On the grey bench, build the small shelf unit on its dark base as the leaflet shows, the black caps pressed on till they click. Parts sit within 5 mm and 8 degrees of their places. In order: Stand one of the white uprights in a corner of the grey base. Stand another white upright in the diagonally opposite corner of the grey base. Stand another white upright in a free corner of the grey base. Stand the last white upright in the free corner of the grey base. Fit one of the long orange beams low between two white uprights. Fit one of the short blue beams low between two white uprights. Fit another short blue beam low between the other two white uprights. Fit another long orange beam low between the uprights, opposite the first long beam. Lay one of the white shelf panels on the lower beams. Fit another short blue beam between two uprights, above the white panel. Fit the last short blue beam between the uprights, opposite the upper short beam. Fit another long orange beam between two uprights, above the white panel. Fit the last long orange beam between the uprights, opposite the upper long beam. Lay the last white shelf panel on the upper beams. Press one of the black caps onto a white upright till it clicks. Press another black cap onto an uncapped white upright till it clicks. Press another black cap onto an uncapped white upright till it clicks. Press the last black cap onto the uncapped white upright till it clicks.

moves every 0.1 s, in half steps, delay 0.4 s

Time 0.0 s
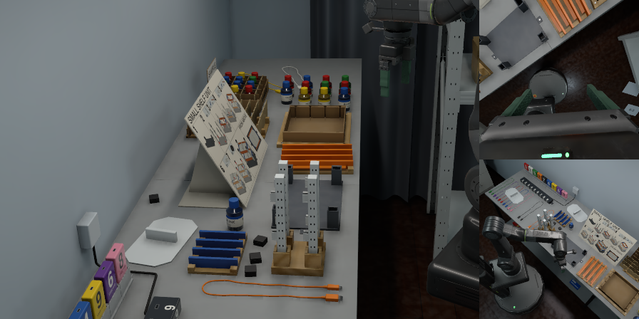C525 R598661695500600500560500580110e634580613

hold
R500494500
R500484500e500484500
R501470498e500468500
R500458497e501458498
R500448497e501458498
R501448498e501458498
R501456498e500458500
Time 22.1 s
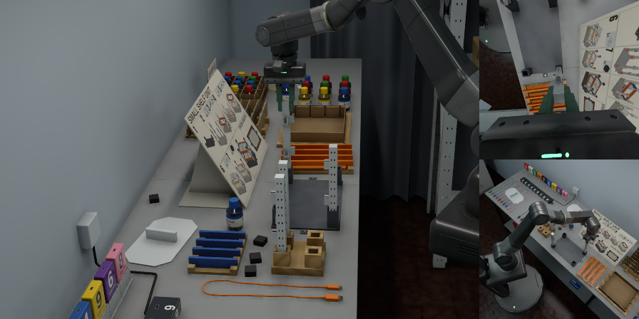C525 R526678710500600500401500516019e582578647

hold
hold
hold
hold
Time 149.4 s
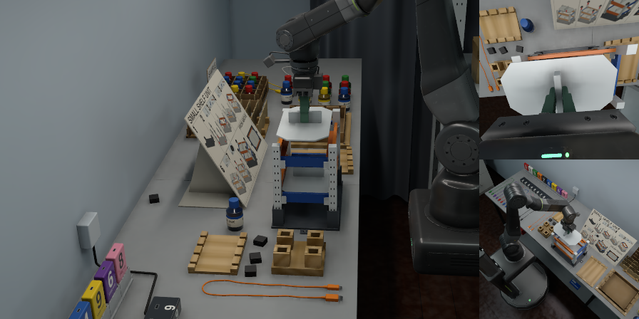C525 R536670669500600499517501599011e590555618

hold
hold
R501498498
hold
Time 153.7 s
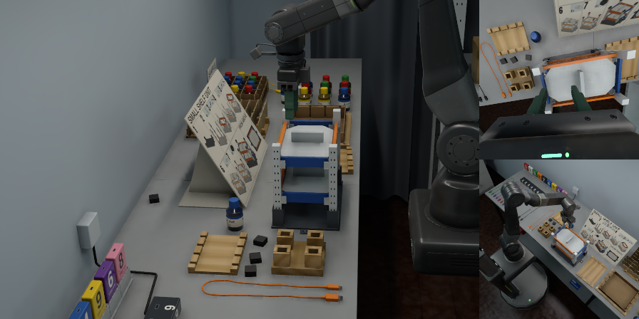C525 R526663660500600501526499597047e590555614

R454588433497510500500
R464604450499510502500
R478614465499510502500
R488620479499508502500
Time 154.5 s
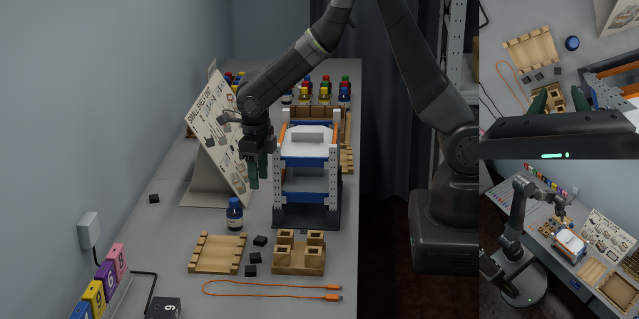C525 R505693630501600500539500592047e563566607

R503538500
R502514501
R502502501500500500500
hold
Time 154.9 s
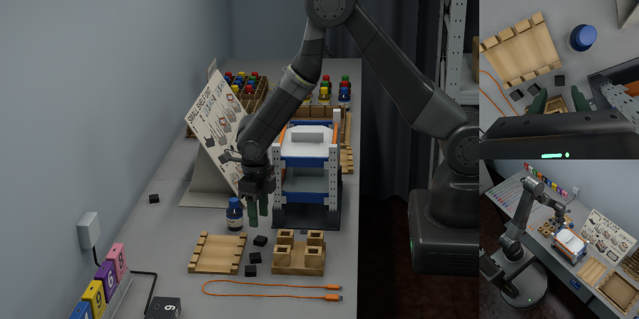C525 R504720629500600500544499590047e545579608

hold
R503498500
hold
R502498497
hold
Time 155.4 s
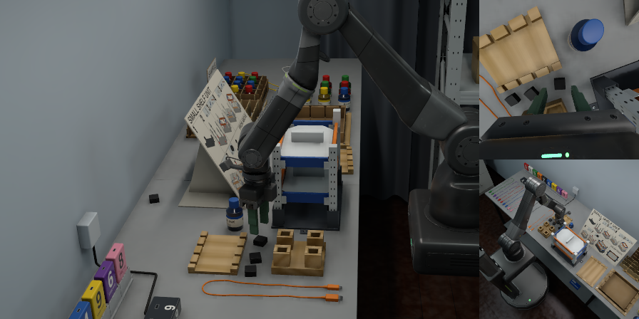C525 R504723629500600500545500589047e542583608

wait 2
R502510501
R502522501500502500500
R502534501
R502540501500502500500
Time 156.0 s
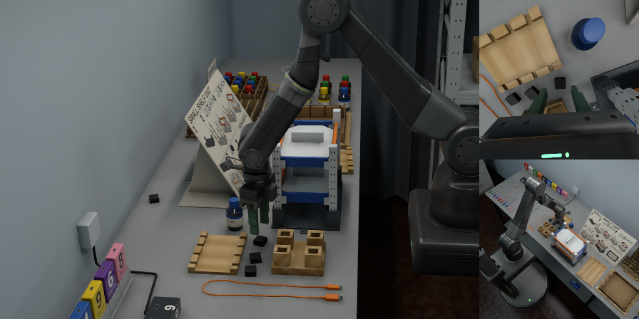C525 R504723628500600500545500589047e542582608

R502536501
R503526500500502500460
R503514500500500500460
R502506501499500502460
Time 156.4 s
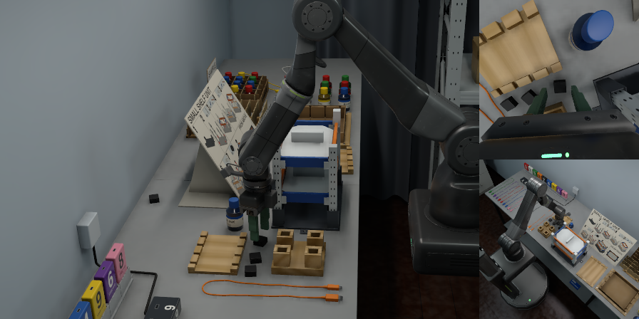C525 R504729628500600500546500589047e539586608

hold
R503500500500500500472
hold
hold
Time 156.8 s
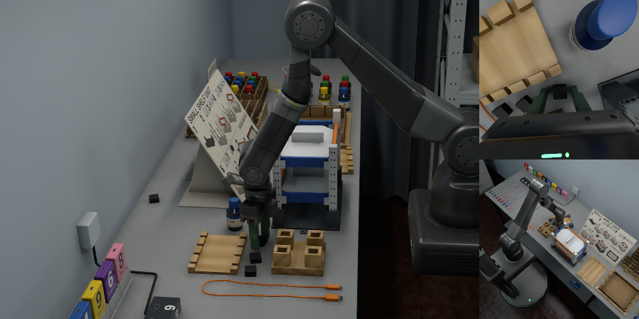C525 R504734629501600500546500589047e535590609

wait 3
R502478501
R502452501
R501416498500496500500
R503390500500490500500
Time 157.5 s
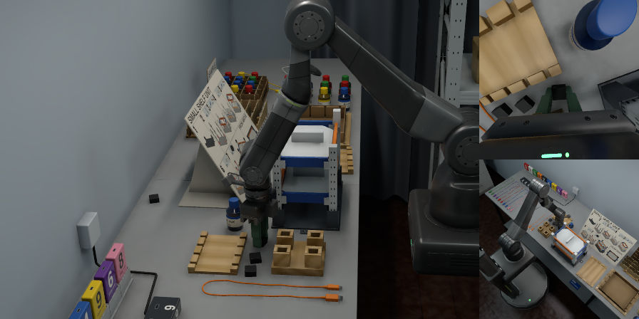C525 R504734629500600500546500589026e535590609

R503374502500486500500
R505372506500486500500
R510374514500486500500
R514376525501484498500
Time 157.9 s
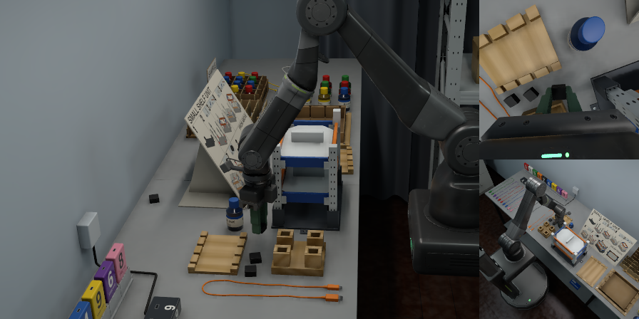C525 R504721629500600500544500590026e541583609

R521382539501484498500
R529392552500484500500
R539408567500482500500
R544426573500484500500
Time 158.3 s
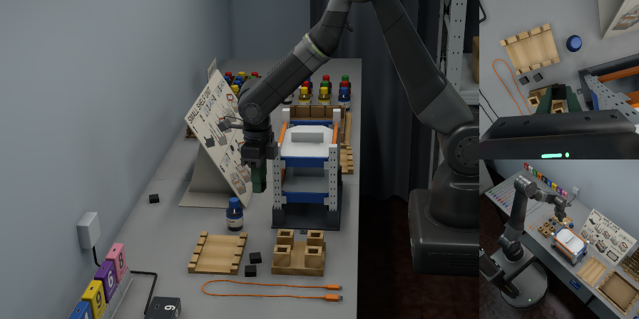C525 R506694631500600500534500594026e561567607

R534454559501488498500
R522480538501492498500
R510510517
R502528504500498500500
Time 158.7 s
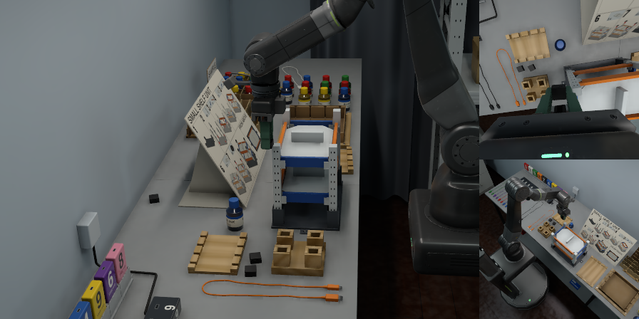C525 R512672643499600500522500598026e578559610

R501524498
hold
hold
hold
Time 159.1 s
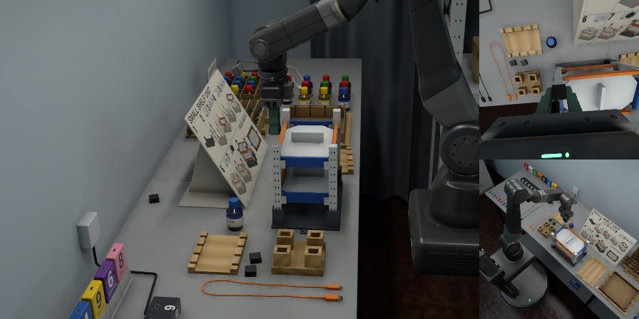C525 R516670651500600500517500599026e582557612

hold
hold
hold
hold
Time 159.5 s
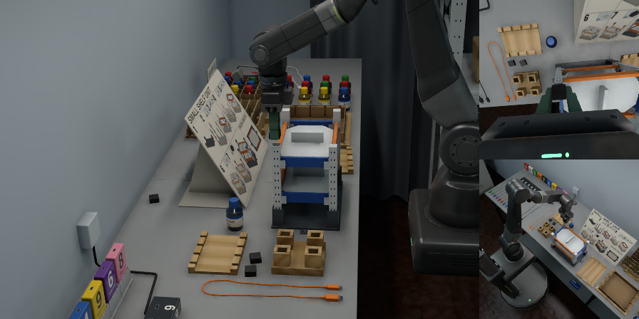C525 R516672650500600500516500599026e580558613

hold
R503510500
R504522498
R503526500502498501500
R501522498
R501518498
R503512500
R503506500
hold
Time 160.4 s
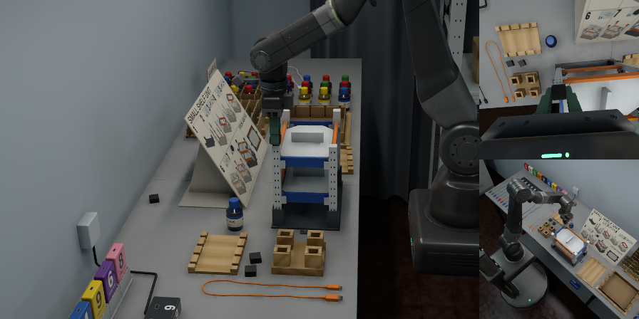C525 R517676650500600500516500599026e579559613

hold
R501510498
R501520498
R503528500
